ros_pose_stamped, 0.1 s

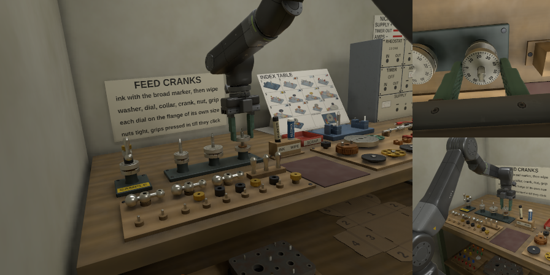R 716 54 946, -1 0 -100, 3 -100 0, 49. Camera 19 415 1129, 92 -32 -22, -35 -93 -8
pose: {position: {x: 0.7161, y: 0.0543, z: 0.9462}, orientation: {x: 1.000, y: 0.013, z: -0.003, w: 0.001}}
gripper: {position: 0.0491}

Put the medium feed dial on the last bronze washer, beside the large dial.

pose: {position: {x: 0.7159, y: 0.0544, z: 0.9306}, orientation: {x: 1.000, y: 0.013, z: -0.002, w: 0.001}}
gripper: {position: 0.0401}
